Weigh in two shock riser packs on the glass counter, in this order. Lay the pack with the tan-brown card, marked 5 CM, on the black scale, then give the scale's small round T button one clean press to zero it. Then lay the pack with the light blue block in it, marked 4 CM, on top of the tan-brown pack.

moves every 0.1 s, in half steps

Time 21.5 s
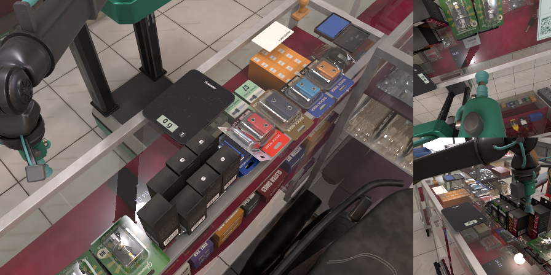C558 R429647325499599483427488433040e430607357

hold
R511502507498498500500
R527504517496498499500
R550504533492496500500
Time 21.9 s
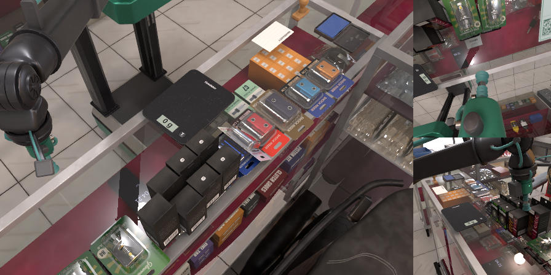C558 R433647327500598481427487432040e432607359

R573506547485492501500
R587510558482488500500
R594512562482484500500
R593510559482482500500
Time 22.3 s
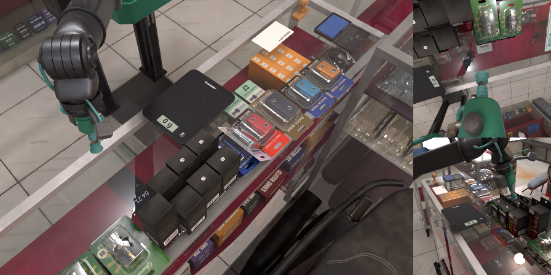C558 R451649340502595469434478428040e446611376

R593510559482482500500
R594510562480482499500
R596510562480482497500
R596510562482482498500
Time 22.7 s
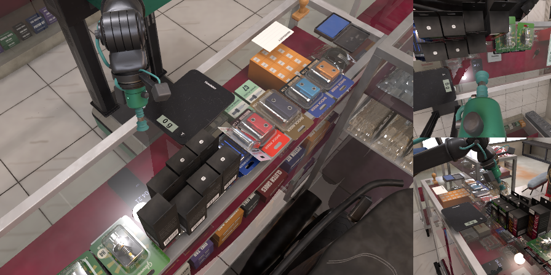C558 R472652353508589456444467424040e462616395

R595510560482482498500
R595510560484482496500
R596512562484480496500
R593512559488482497500
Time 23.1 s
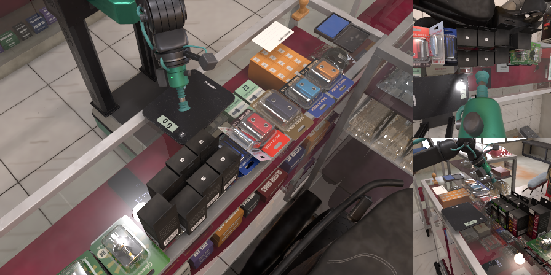C558 R492654367517583447454459421040e475621412

R596514562494482499500
R593518559498482500500
R595524560500480500500
R593532559500480500500
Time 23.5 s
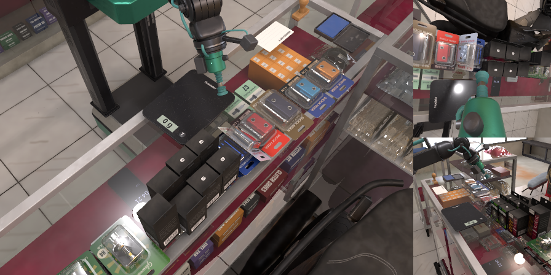C558 R512658380524582448465458416040e489625425

R589538557500482500500
R587546556500482500500
R585552556500484500500
R580558552502486499500
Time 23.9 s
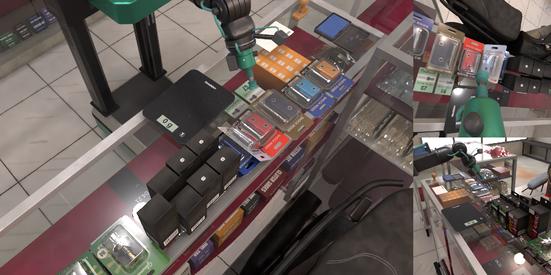C558 R531669392529582452476457413040e502634435

R578562550503488497500
R573566547503492497500
R566566543503494497500
R551554535503496497500
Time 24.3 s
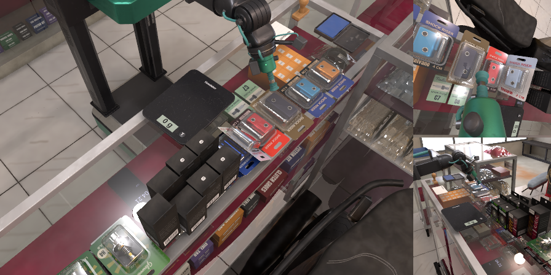C558 R546683402534583455480460411040e513645442

R537540525503498497500
R521522513
R507508504500500498500
hold
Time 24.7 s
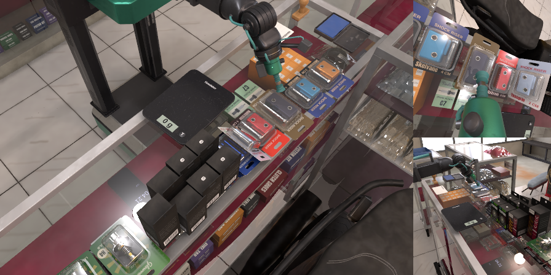C558 R550687404535582456480460410040e517650445

hold
R500500500502500500500
R503506497509500506500
R504514493518500512500
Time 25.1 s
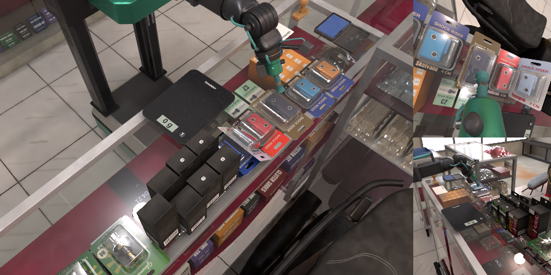C558 R550688404533585460481464409040e518650443

R504522491522500518500
R504526491525500523500
R504526493529500524500
R502526492529500524500
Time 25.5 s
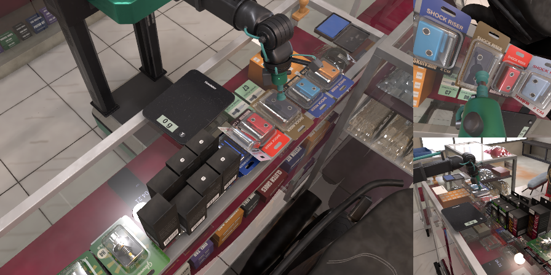C558 R551693402518596477486480403040e525650434

R501524494529500524500
R501520496527500523500
R502516499526500521500
R500514500521500515460
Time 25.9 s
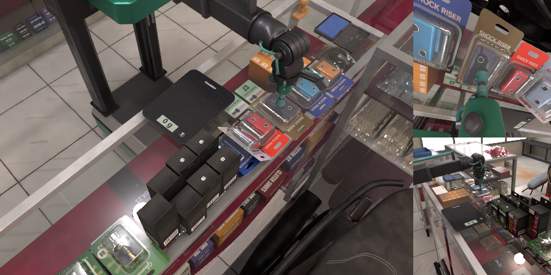C558 R551697401502600497488497401040e534651423

R500514500512500509500
R500514500
hold
R500504500
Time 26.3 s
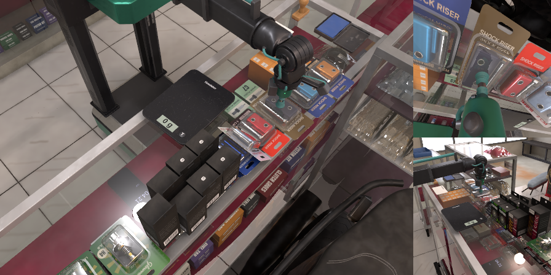C558 R551699401500600500488500401000e536653421

hold
hold
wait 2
R500478500
R498452500
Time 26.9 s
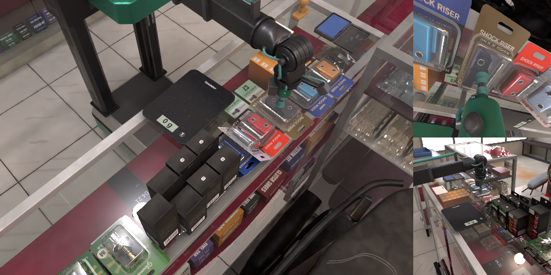C558 R551698401500600500488500401000e535652421

R487426501
R472414504
R440434508
R408468515500498500500
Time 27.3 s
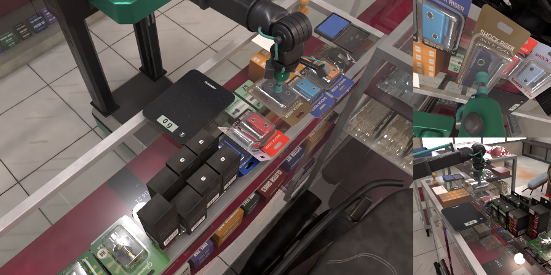C558 R545683402500600500488500401000e530639421

R391490517500496500500
R389498516500494500500
R390500514500494500500
R390498514500494500500
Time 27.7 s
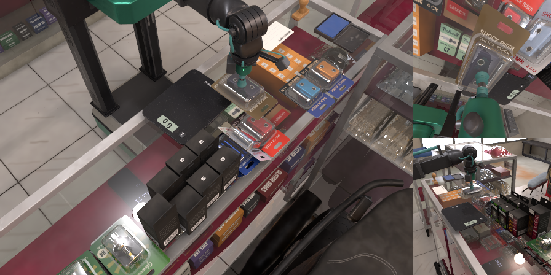C558 R521682405501600500491500400000e508638426

R390498514500494502500
R393504515500496502500
R404522514500496500500
R417540511500496500500
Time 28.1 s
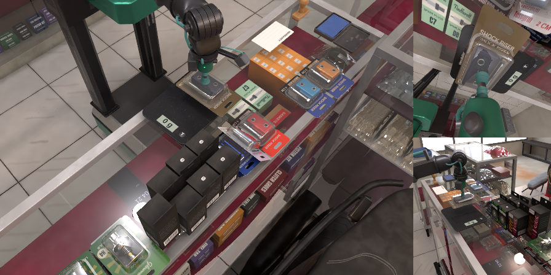C558 R498683408501600500495500400000e488640431

R449548506
R479542503
R496524501
hold
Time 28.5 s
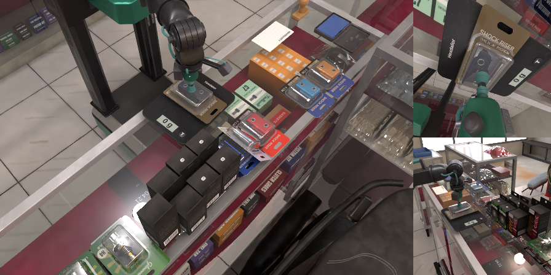C558 R491692409500600500496500400000e481648432

hold
hold
R502508500
R500514500
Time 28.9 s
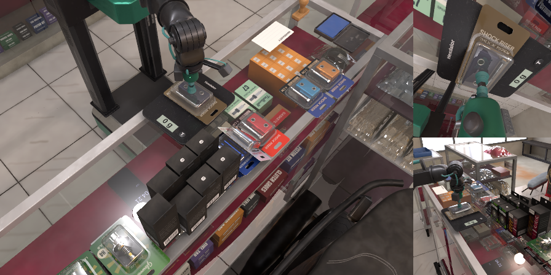C558 R491693409500600500496500400000e482648432

R500514500
R500510500500500500530
hold
hold
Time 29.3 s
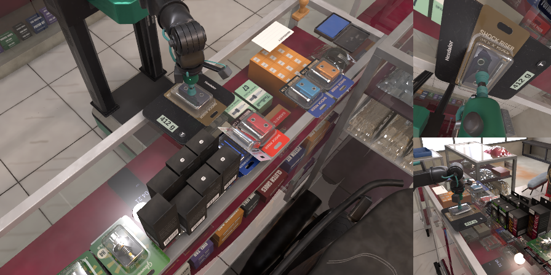C558 R491695409500600500496500400040e482650432

hold
hold
hold
hold
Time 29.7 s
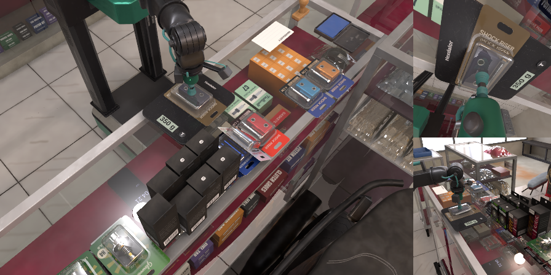C558 R491695409500600500496500400040e482650432

hold
R500488500
R499474496498500500500
R496468481491500496500
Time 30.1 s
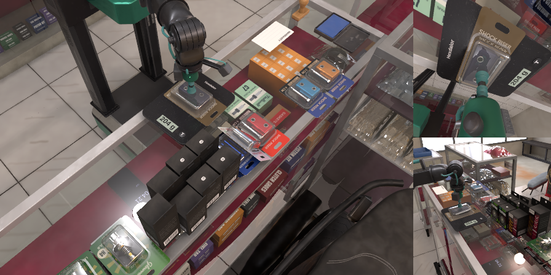C558 R491691409501600498496498400040e481648432

R493468461481500493500
R490478440475500492500
R487492425469500491500
R486502421467500490500
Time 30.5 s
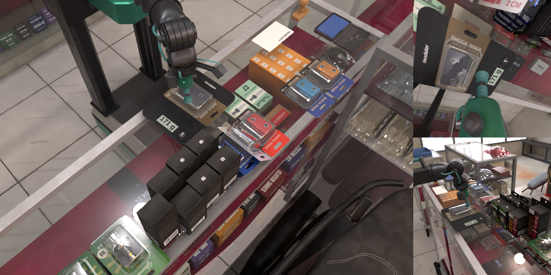C558 R489688395507597479495479402040e477645429

R486504422467500490500
R487510425465500492500
R487520433465500492500
R491534453467500492500
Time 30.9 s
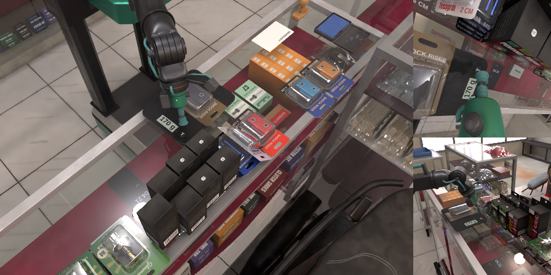C558 R486691380514589456493456410040e473650425

R494540474473500493500
R498538489483500496500
R501530496
R500522500498500500500
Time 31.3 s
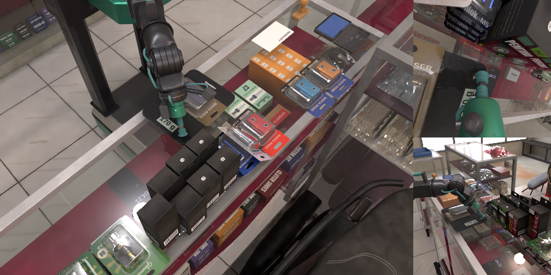C558 R486698377516583447492447415040e471660427

R500516500
R500514500
R500512500
hold
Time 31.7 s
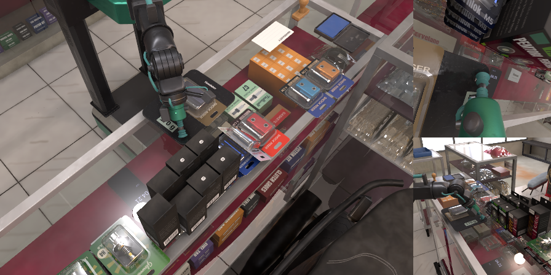C558 R486701377516583446492447416040e471662427

hold
hold
R502478500
R506452501
R522432510500500498500
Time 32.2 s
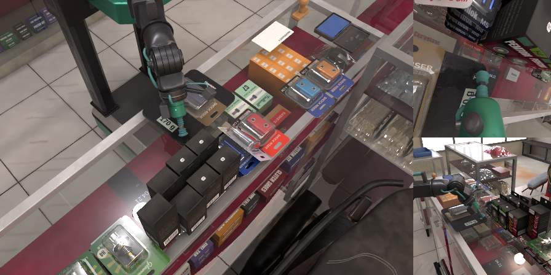C558 R486696378516583446492447416040e471658427

R544428521501500496500
R570448535502498492500
R588480544502496490500
R600496547504496491500
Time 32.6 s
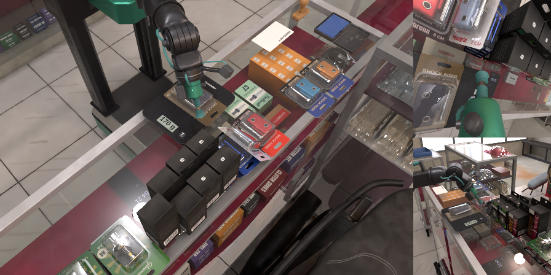C558 R500685385521583448490449415040e480649432

R602502547504498491500
R602502547504498491500
R599502549505496489500
R599502549507496489500
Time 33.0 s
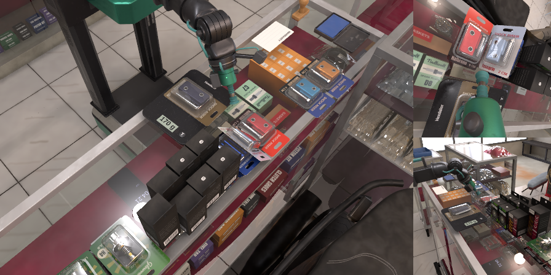C558 R521686395528583451489452413040e496650440

R599502549506496491500
R602502547506496491500
R600502547506496491500
R600502547506496491500
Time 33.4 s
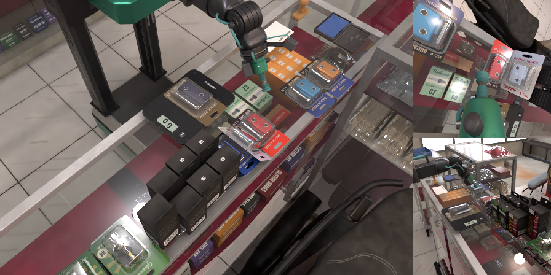C558 R543686406534583456488457411040e512650446

R598502546506496491500
R594502545506498491500
R589500542504498493500
R570500533503498495500
